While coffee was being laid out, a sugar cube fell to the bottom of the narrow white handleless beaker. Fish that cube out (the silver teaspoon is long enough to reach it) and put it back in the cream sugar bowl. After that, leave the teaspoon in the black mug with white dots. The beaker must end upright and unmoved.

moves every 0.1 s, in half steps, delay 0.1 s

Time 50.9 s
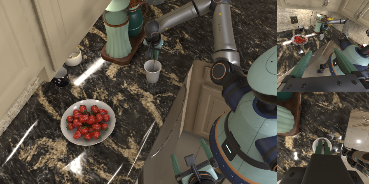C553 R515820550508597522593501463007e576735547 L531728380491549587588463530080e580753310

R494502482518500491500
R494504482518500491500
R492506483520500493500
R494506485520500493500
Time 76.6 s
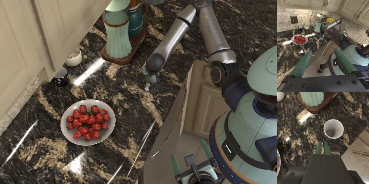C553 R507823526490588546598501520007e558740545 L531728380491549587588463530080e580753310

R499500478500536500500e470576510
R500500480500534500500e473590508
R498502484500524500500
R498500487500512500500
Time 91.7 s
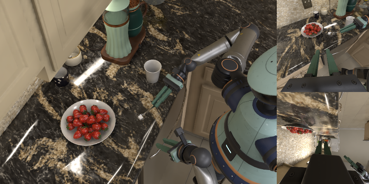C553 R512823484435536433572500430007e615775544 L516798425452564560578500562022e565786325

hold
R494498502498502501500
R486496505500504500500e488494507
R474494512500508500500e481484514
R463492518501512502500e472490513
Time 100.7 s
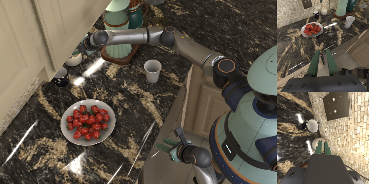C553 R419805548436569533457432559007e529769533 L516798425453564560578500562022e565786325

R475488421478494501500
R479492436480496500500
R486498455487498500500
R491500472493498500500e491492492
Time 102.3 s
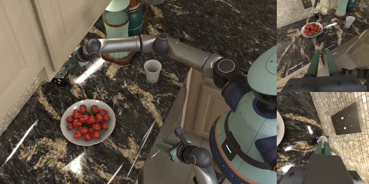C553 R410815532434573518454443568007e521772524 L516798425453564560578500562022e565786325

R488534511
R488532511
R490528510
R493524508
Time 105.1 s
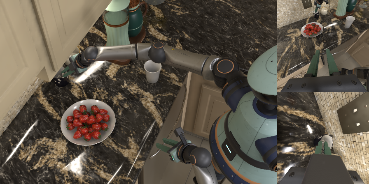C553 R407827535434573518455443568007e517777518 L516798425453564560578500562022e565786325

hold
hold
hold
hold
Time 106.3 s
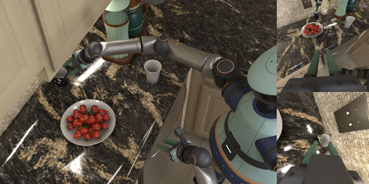C553 R412819534434573518455443568039e523774526 L516798425453564560578500562022e565786325

R524444495
R524440495
R520446493
R514460495
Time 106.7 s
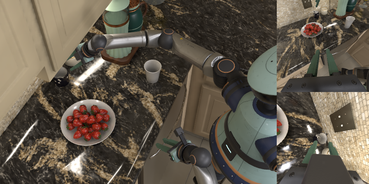C553 R417806532434573518455443568039e527770531 L516798425453564560578500562022e565786325

R507478500
R503490500
hold
hold
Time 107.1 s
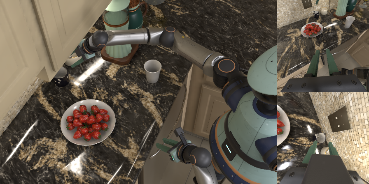C553 R419802532434573518455443568039e528769532 L516798425453564560578500562022e565786325

hold
hold
hold
hold
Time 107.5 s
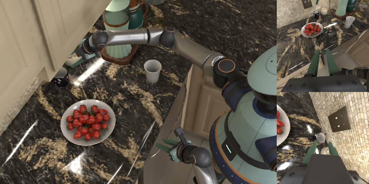C553 R419802532434573518455443568039e528769532 L516798425453564560578500562022e565786325

hold
hold
hold
hold
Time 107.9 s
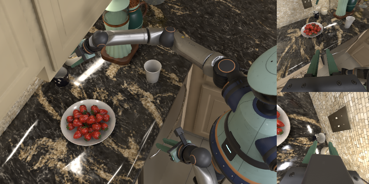C553 R419802532434573518455443568039e528769532 L516798425453564560578500562022e565786325

done
